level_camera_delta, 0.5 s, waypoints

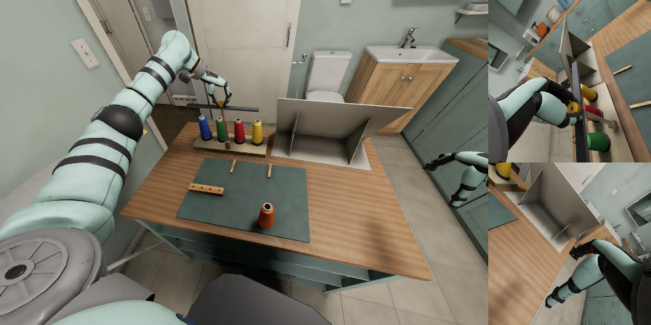R 424 324 207, 0 100 0, 21 0 98, 81, tips 13 -10 103, 18 89 104, 3 90 105. L -102 302 575, 0 100 0, -97 0 -24, 18, tips 13 -23 104, 20 -53 105, 6 -55 105. Base. Camera 557, -4 74 67, 100 5 0

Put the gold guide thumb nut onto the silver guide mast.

R500500500t500500500 L501500500500467501509t500505500i500494500m500494500 B500500500
